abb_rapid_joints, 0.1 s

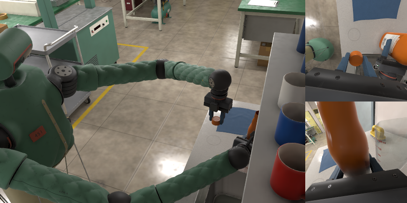R joints 57 -11 -40 55 -105 48 -49, 966 389 91, 23 92 -32, 97 -24 1, 61. L joints 70 52 -54 100 -100 111 120, 795 367 181, 0 0 -100, 98 -21 0, 38. Torso joints 656. Camera 955 -584 1006, -35 72 -60, 92 39 -7
T_ROB_R: MoveAbsJ [56.9,-11.2,-40.1,54.9,-104.6,48.4,-48.5], vmax, fine, tool0;
T_ROB_R: g_MoveTo 60.8;
T_ROB_L: MoveAbsJ [69.9,52.0,-54.3,100.0,-99.7,110.8,120.3], vmax, fine, tool0;
T_ROB_L: g_MoveTo 38.4;
Set_torso [656.3];

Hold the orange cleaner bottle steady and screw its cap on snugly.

T_ROB_R: MoveAbsJ [55.1,-10.3,-40.5,60.0,-107.8,49.1,-44.3], vmax, fine, tool0;
T_ROB_R: g_MoveTo 50.9;
T_ROB_L: MoveAbsJ [75.0,49.1,-53.5,95.5,-98.5,115.6,132.7], vmax, fine, tool0;
T_ROB_L: g_MoveTo 0.5;
Set_torso [654.2];
